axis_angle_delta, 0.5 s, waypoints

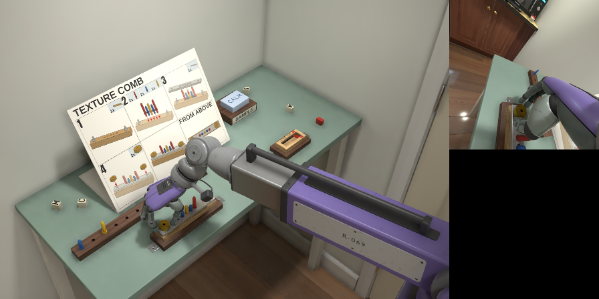R 695 93 61, 0 -1 -100, 62 78 0, 29, tips 15 25 122, 24 69 123, 6 69 123, -8 31 77, -18 32 67. Base. Camera 115 638 1030, 43 -59 -68, -81 -59 0

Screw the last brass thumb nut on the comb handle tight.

position: 0.0 0.0 0.0; rotation: 0.52 0.67 -0.54 0.2; gripper: 2.2; thumb: 0.0 0.0 0.0; index: 0.0 -0.3 0.0; middle: 0.0 -0.8 0.0; ring: 0.0 0.0 0.1; little: 0.0 0.0 0.3
